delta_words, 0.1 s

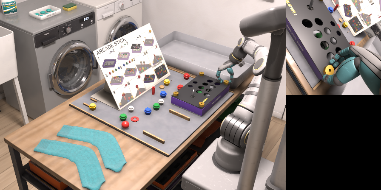R 420 942 1547, 19 98 -8, -90 21 39, 32, tips 13 17 104, 18 61 105, 4 62 105. Base. Camera 1023, 0 55 83, 100 -1 0

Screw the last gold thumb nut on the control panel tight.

R down 1 near 1 ccw 35 open 1t500500500i500500500m500500500 B500500500
